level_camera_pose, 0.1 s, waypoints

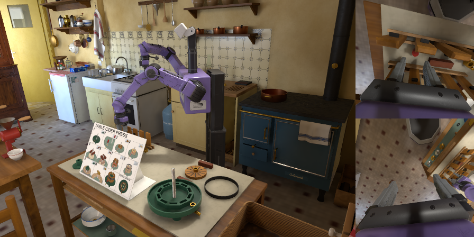R -251 372 1928, 0 100 0, 11 0 -99, 94. L -408 701 1620, 0 100 -1, 79 0 -62, 46. Base. Camera 794, -1 35 94, 100 4 0
R437593732500600500511500401094 L398675655500600499579500438046 B500500500

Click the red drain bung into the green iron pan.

L399682656500600499579500438046 B500500499
